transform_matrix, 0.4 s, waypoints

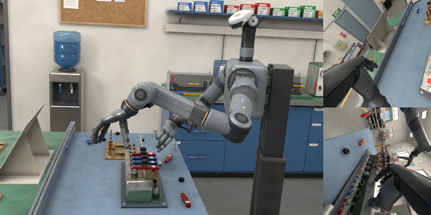R 422 130 126, 61 21 -76, -11 98 18, 32, tips 17 13 124, 27 79 125, 6 44 75, -13 40 67. L 541 540 269, 5 16 -99, -96 27 -1, 96, tips 17 13 122, 29 -106 123, 6 -107 125, -18 -107 121. Base. Camera 222 1826 719, 11 -97 -23, -99 -13 5
right matrix: -0.783 -0.111 0.612 0.422 0.027 0.977 0.212 0.130 -0.622 0.182 -0.762 0.126; gripper: 0.032; thumb: 0.017 0.013 0.124; index: 0.027 0.079 0.125; middle: 0.006 0.044 0.075; ring: -0.013 0.040 0.067
left matrix: -0.260 -0.964 0.053 0.541 -0.950 0.265 0.162 0.540 -0.171 -0.008 -0.985 0.269; gripper: 0.096; thumb: 0.017 0.013 0.122; index: 0.029 -0.106 0.123; middle: 0.006 -0.107 0.125; ring: -0.018 -0.107 0.121
base: 0.000 0.000 0.000

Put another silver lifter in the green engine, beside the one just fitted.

right matrix: -0.826 -0.061 0.560 0.419 0.017 0.991 0.134 0.061 -0.563 0.120 -0.818 0.072; gripper: 0.034; thumb: 0.017 0.012 0.124; index: 0.027 0.081 0.125
left matrix: -0.260 -0.964 0.052 0.542 -0.950 0.265 0.163 0.540 -0.170 -0.007 -0.985 0.269
